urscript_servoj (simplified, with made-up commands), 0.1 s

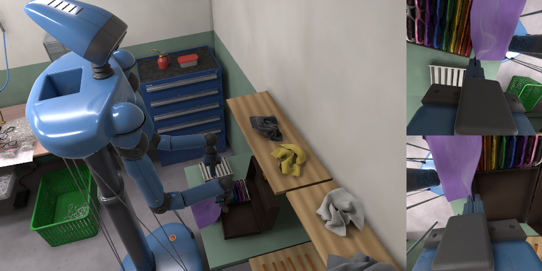R joints -8 -1 90 15 -92 -81, 403 -115 132, -8 24 -97, 100 0 -9, 5. L joints -10 1 88 15 -92 -79, 413 97 134, -9 -24 -97, -100 0 9, 2. Torso joints 841. Base. Camera 201 -1064 1463, 12 75 -66, 97 -24 -9
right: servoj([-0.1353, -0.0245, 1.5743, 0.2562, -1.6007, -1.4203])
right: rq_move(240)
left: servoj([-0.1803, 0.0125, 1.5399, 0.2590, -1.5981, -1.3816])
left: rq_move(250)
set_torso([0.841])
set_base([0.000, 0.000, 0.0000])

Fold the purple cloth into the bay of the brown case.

right: rq_move(254)
left: servoj([-0.1802, 0.0130, 1.5393, 0.2593, -1.5990, -1.3810])
left: rq_move(254)
set_base([0.000, 0.000, 0.0003])
